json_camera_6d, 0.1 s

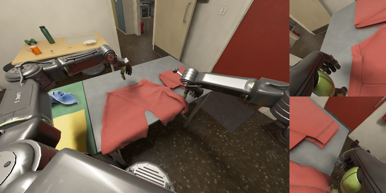R 279 -6 617, 0 66 75, 86 -38 34, 42, tips 15 18 124, 21 75 125, 4 76 125, -13 76 122, -28 78 109. L -126 -147 683, 0 67 74, -47 65 -59, 48, tips 15 -16 124, 21 -78 125, 4 -78 125, -13 -79 122, -28 -81 109. Base. Head 18 48. Camera 1330, 0 -67 -74
{"right": {"position": [0.279, -0.006, 0.617], "rotation": [-0.512, -0.647, 0.565, 0.859, -0.384, 0.339], "gripper": 0.042, "thumb": [0.015, 0.018, 0.124], "index": [0.021, 0.075, 0.125], "middle": [0.004, 0.076, 0.125], "ring": [-0.013, 0.076, 0.122], "little": [-0.028, 0.078, 0.109]}, "left": {"position": [-0.126, -0.147, 0.683], "rotation": [0.883, 0.344, -0.319, -0.469, 0.654, -0.594], "gripper": 0.048, "thumb": [0.015, -0.016, 0.124], "index": [0.021, -0.078, 0.125], "middle": [0.004, -0.078, 0.125], "ring": [-0.013, -0.079, 0.122], "little": [-0.028, -0.081, 0.109]}, "base": [0.000, 0.000, 0.000], "head": [0.314, 0.836]}

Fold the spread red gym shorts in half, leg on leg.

{"right": {"position": [0.279, -0.006, 0.617], "rotation": [-0.512, -0.647, 0.565, 0.859, -0.384, 0.339], "gripper": 0.042, "thumb": [0.015, 0.018, 0.124], "index": [0.021, 0.075, 0.125], "middle": [0.004, 0.076, 0.125], "ring": [-0.013, 0.076, 0.122], "little": [-0.027, 0.077, 0.109]}, "left": {"position": [-0.092, -0.157, 0.698], "rotation": [0.810, 0.432, -0.397, -0.587, 0.601, -0.543], "gripper": 0.049, "thumb": [0.015, -0.015, 0.124], "index": [0.021, -0.079, 0.125], "middle": [0.004, -0.080, 0.125], "ring": [-0.013, -0.080, 0.121], "little": [-0.028, -0.082, 0.109]}, "base": [0.000, 0.000, 0.000], "head": [0.315, 0.836]}
